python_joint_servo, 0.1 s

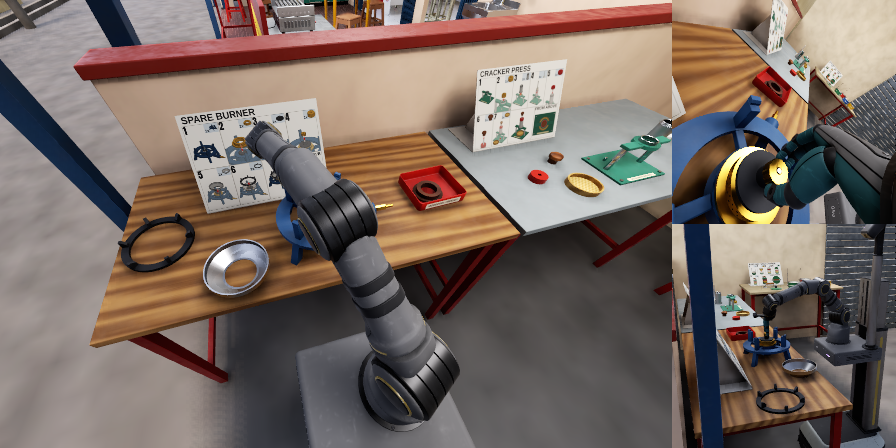R joints -28 37 -14 70 -24 92 119, 517 48 961, 0 0 -100, -20 -98 0, 29, tips 10 18 104, 18 61 105, 3 58 105. Torso joints 489. Base. Camera 14 139 1456, 62 -17 -77, -27 -96 0
arm.servo_j([-0.480, 0.644, -0.253, 1.216, -0.425, 1.600, 2.075])
arm.gripper.move(0.029)
arm.move_thumb(0.010, 0.018, 0.104)
arm.move_index(0.018, 0.061, 0.105)
arm.move_middle(0.003, 0.058, 0.105)
torso.move(0.489)
base.move(0.000, 0.000, 0.000)

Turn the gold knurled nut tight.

arm.gripper.move(0.039)
arm.move_thumb(0.012, 0.013, 0.104)
arm.move_index(0.018, 0.065, 0.105)
arm.move_middle(0.003, 0.064, 0.105)
